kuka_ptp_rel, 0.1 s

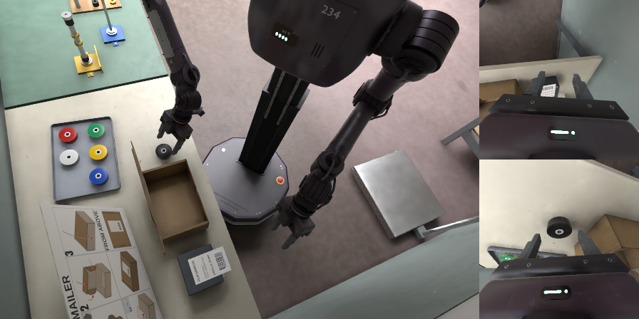R joints -7 59 -66 105 22 -49 81, 288 -284 832, 44 -16 -88, 34 94 0, 75. L joints -24 5 -7 115 4 -63 -37, 422 202 951, 47 0 -88, 59 74 31, 56. Torso joints 930. Base. Camera 688 58 1819, -44 -8 -90, -46 88 15

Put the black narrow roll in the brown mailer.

R: PTP_REL {A1 0.54, A2 -1.47, A3 0.28, A4 -2.47, A5 -0.81, A6 0.81, A7 0.02}
